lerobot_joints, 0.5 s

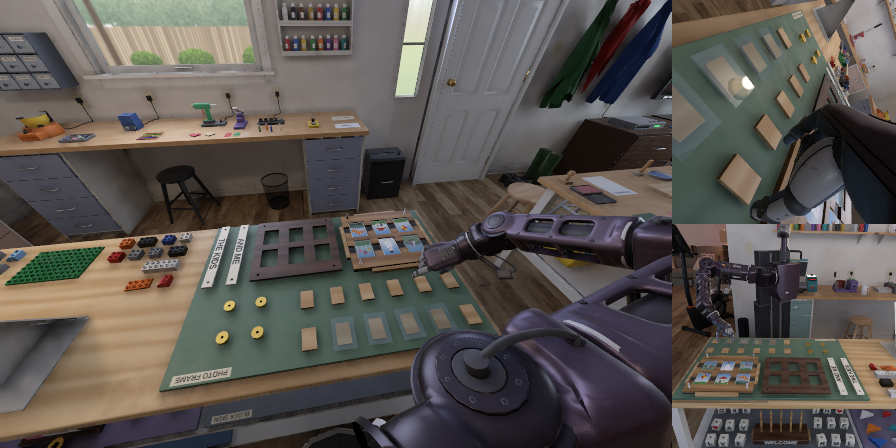R joints 62 119 -97 105 146 -42 -115, 241 -473 80, 24 -15 -96, 52 86 0, 44, tips 13 1 105, 13 77 105, 5 36 62, -8 34 55, -18 33 50. Torso joints 635. Base. Camera 114 -57 565, 59 -48 -65, -63 -77 0
{"j1.pos": 62.0, "j2.pos": 118.6, "j3.pos": -97.3, "j4.pos": 105.1, "j5.pos": 146.0, "j6.pos": -42.4, "j7.pos": -114.9, "grip.pos": 54, "thumb_x.pos": 12.5, "thumb_y.pos": 0.6, "thumb_z.pos": 104.6, "index_x.pos": 12.7, "index_y.pos": 77.3, "index_z.pos": 105.5, "middle_x.pos": 5.1, "middle_y.pos": 36.2, "middle_z.pos": 62.1, "ring_x.pos": -8.4, "ring_y.pos": 34.2, "ring_z.pos": 55.1, "little_x.pos": -18.3, "little_y.pos": 32.7, "little_z.pos": 50.3, "t1.pos": 635.4, "forward.pos": 0.0, "left.pos": 0.0, "turn_left.pos": 0.0}

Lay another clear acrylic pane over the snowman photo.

{"j1.pos": 66.3, "j2.pos": 128.6, "j3.pos": -111.0, "j4.pos": 114.4, "j5.pos": 143.4, "j6.pos": -40.6, "j7.pos": -120.7, "grip.pos": 54, "thumb_x.pos": 12.5, "thumb_y.pos": 0.7, "thumb_z.pos": 104.6, "index_x.pos": 11.9, "index_y.pos": 77.4, "index_z.pos": 105.4, "middle_x.pos": 5.2, "middle_y.pos": 36.3, "middle_z.pos": 61.7, "ring_x.pos": -8.4, "ring_y.pos": 34.2, "ring_z.pos": 55.1, "little_x.pos": -18.1, "little_y.pos": 33.1, "little_z.pos": 50.0, "t1.pos": 635.4, "forward.pos": -0.1, "left.pos": 0.2, "turn_left.pos": 0.0}
